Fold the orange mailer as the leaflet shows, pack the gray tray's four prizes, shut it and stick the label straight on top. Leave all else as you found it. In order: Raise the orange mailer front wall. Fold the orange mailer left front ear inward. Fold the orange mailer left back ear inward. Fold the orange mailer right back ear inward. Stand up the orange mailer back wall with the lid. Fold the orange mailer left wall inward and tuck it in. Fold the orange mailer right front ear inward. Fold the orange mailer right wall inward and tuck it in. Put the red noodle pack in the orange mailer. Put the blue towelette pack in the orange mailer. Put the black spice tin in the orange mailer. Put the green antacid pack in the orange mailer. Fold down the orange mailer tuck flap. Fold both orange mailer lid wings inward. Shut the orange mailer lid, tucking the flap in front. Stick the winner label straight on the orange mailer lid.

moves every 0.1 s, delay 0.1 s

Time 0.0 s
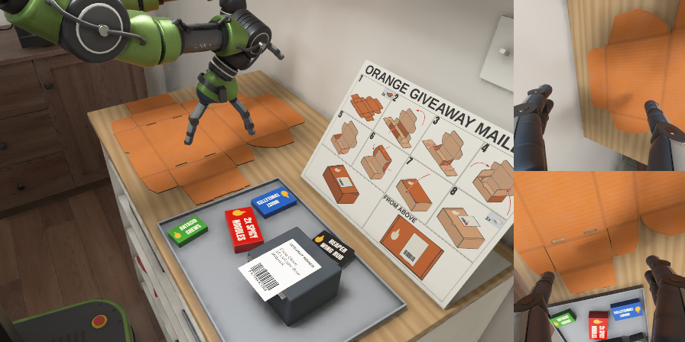C538 R479633453500600500594500535126t500425646i512574647m488574647e436552400 L499621512545588517418548469126t500575645i512426647m488426647e408558477

R499499498 L499499499
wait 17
Lt500499500i500501500m500501500
R501499497501502498500 L498499497501497499500t500491500i500509500m500509500
R504500495502506497500 L497499495501494498500t500488500i500512500m500512500
R509502492503510494500 L496501492501489496500t500489500i500511500m500511500
R513502489504514492500 L495502490502485495500t500489500i500511500m500511500
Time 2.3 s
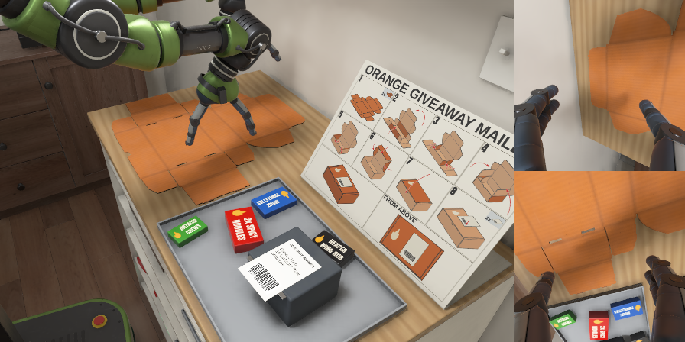C538 R480634452502600501595498532126t500425646i512574647m488574647e436553399 L499621512545587519420549466112t500565646i512436647m488436647e407559476

R516503487505517491500 L494502488502482494500t500489500i500511500m500511500
R518503485506520490500 L493503486502480493500t500489500i500511500m500511500
R519502484506521490500 L492503485501479493500t500489500i500511500m500511500
R518500484507521491500 L491504485500478493500t500489497i500511496m500511496
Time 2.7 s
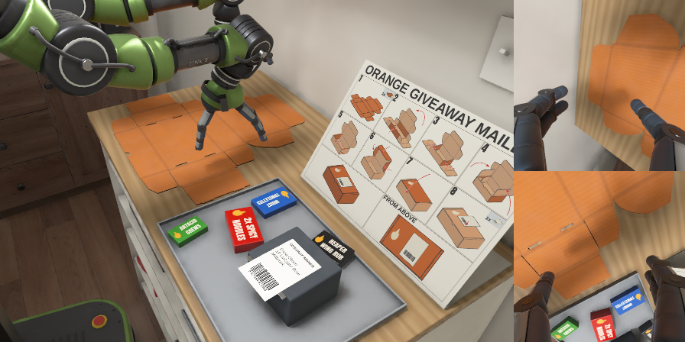C538 R487635447515599505598484507126t500425646i512574647m488574647e431562390 L497622507546583533435556448084t500551646i512450647m488450647e400565471

R517498483507521492500 L489504485499478493500t500489493i500511492m500511492
R516497482507521492500 L488504484499478493500t500488487i500513486m500513486
R514496481507521493500 L487504484498478493500t500492494i500504499m500504499
R512494480507522493500 L486503483497478494500t500489497i500507499m500507499
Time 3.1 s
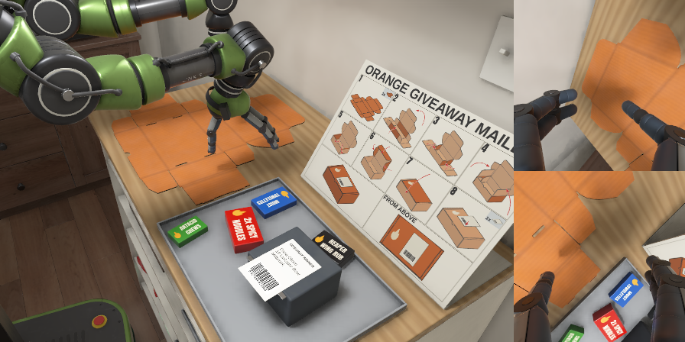C538 R493634442525597508596476484126t500425646i512574647m488574647e428567383 L494623503542580543453560435056t500538637i512465637m488465637e395569468

R510492479507522494500 L484504482496478494500t500496494i500503494m500503494
R509490479508522494500 L482503481496478494500t500494497i500506496m500506496
R507489478509521495500 L481503480495479494500t500503497i500498497m500498497
R505487478509521495500 L481503479495479494500t500499499i500500499m500500499
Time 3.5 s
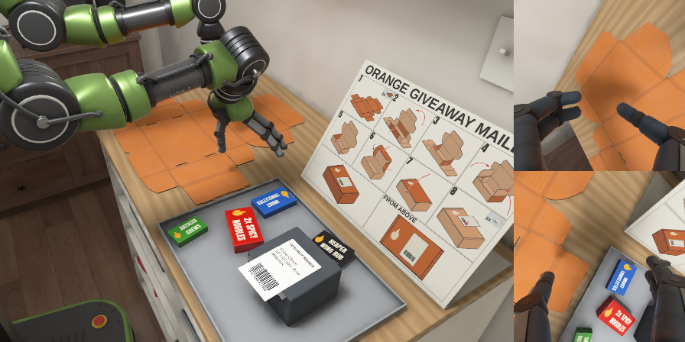C538 R497632435534594508586473457126t500425646i512574647m488574647e422572376 L488625497536579549477559422045t500531632i512469634m488469634e389573464

R504485477509521495500 L480503479494479495500t500491495i500506497m500506497
R502484478509521496500 L479503477493479495500t500500499i500500499m500500499
R501483477510521497500 L478503477492479495500t500494495i500506496m500506496
R499481477511521497500 L478503476491479496500t500507500i500497498m500497498
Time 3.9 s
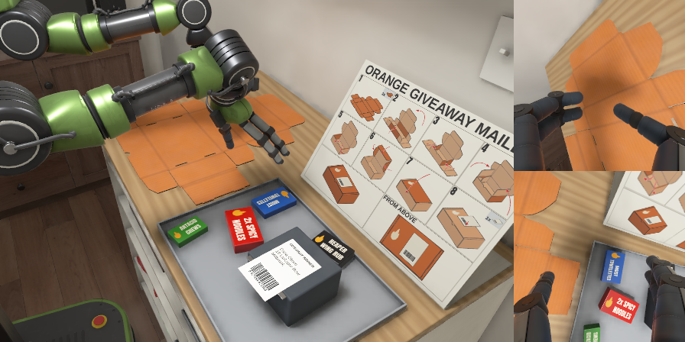C538 R498627428541591509571475434126t500425646i512574647m488574647e415577368 L481626490528581552501553415040t500528630i512471633m488471633e381576461

R497479477511521497500 L477503475490479496500t500505500
R495478477511521498500 L477502474490480496500
R494477478511520498500 L476501473490480496500
R494478480511518498500 L476501473489480497500
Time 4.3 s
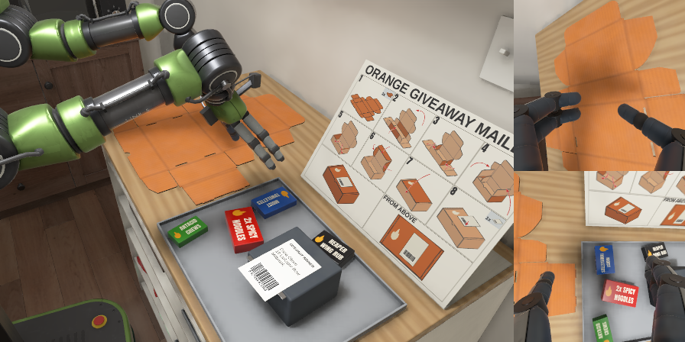C538 R498619420546588510551483416126t500425646i512574647m488574647e406580361 L473627481519586548526543413047t500532630i512469630m488469630e374579458

R494481484509514499500 L476501473488480497500
R495486488507510499500 L476500471488481498500
L477499470487481498500
L476498470487482498500
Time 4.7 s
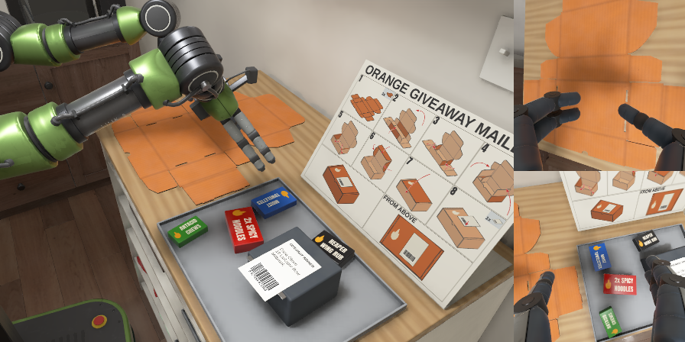C538 R496613415548587511536492407126t500425646i512574647m488574647e399582357 L465627471511591539547530417047t500533630i512469630m488469630e366581456

R499499499 L476498469486482498500
L476497469486482499500
R499499500500500500500 L476496469485482500500
L477494468485483500500
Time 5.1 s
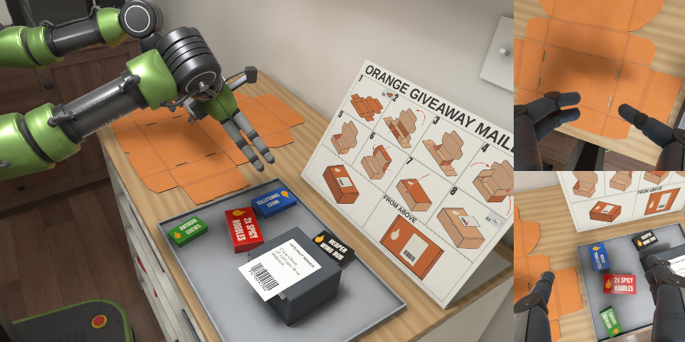C538 R496613414549587512536492407126t500425646i512574647m488574647e398582356 L457627460506597525565515426047t500533630i512468630m488468630e357582455

R499499500 L477493468484483500500
L477491468484484500500
L477490467483484501500
L478488467483485501500
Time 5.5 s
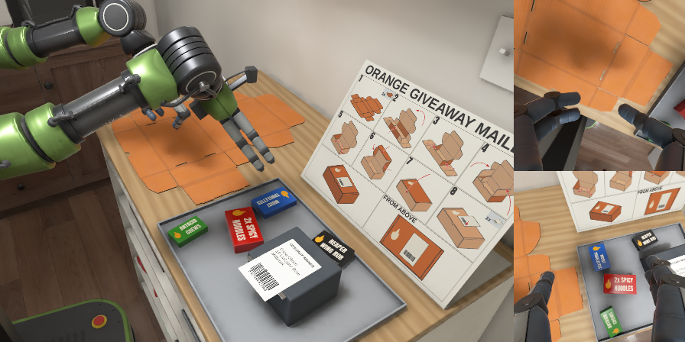C538 R496613414549587512535492407126t500425646i512574647m488574647e398582356 L449624449502600507579502439047t500533630i512468630m488468630e349583455

L479488469484485502500
L480488471485487502500
L484490477488490501500
L488493483491493501500
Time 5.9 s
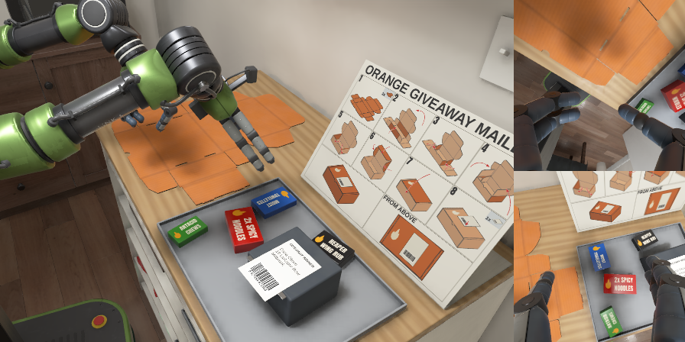C538 R496613414549587512536492407126t500425646i512574647m488574647e398582356 L442620438501599489588494454047t500533630i512468630m488468630e342582455

L493496490494496500500
L496498496497498500500
L499499499499499500500
L499499500
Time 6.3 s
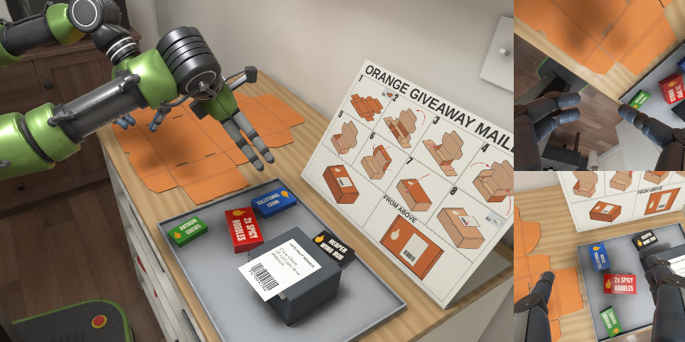C538 R496613414549587512536492407126t500425646i512574647m488574647e398582356 L440619434501598482591491459047t500533630i512468630m488468630e338582455

hold
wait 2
R498499499
L498499499
R498499499
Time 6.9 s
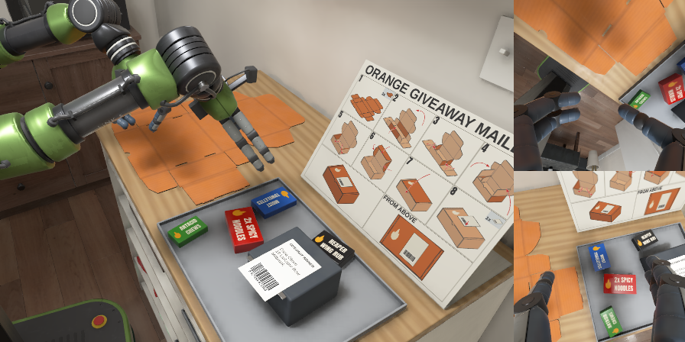C538 R496613414549587512536492407126t500425646i512574647m488574647e398582356 L440619434501598482591492459047t500533630i512468630m488468630e338582455

hold
hold
hold
B499504503
B496516513
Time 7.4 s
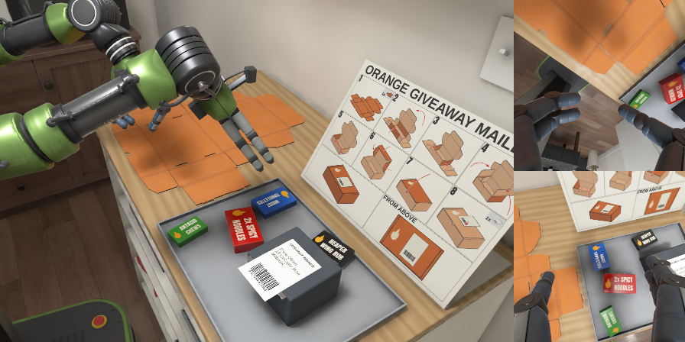C538 R496613414549587512536492407126t500425646i512574647m488574647e398582357 L439619434501598482591492459047t500533630i512468630m488468630e337582455

B492531526
B489543537
B487550542
B487549541
